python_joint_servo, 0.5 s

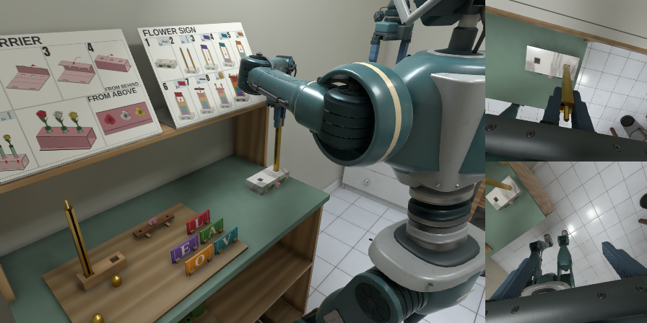R joints 143 51 -112 112 -53 98 -123, 355 -219 465, 0 0 -100, 0 -100 0, 110. L joints 93 6 -99 57 -83 84 -109, 565 21 237, 1 0 -100, 34 -94 0, 16. Torso joints 444. Base. Camera -320 621 639, 79 -40 -47, -45 -89 1
right.servo_j([2.502, 0.893, -1.962, 1.962, -0.922, 1.702, -2.145])
right.gripper.move(0.110)
left.servo_j([1.622, 0.099, -1.725, 0.998, -1.453, 1.471, -1.904])
left.gripper.move(0.016)
torso.move(0.444)
base.move(0.000, 0.000, 0.000)

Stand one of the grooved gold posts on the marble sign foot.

left.servo_j([1.570, 0.090, -1.746, 0.982, -1.480, 1.424, -1.908])
left.gripper.move(0.000)
